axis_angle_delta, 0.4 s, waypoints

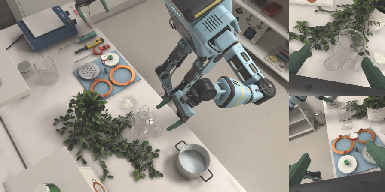R 534 -103 1157, -12 89 -44, 99 9 -8, 110. L 470 490 1044, 79 -7 -60, -9 -100 0, 102. Camera 815 905 2022, -27 -47 -84, -89 45 4

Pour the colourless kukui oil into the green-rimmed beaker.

right position: 0.0 0.0 0.0
left position: 0.4 -0.1 -3.9; rotation: 0.02 0.08 1.00 1.4; gripper: 5.4
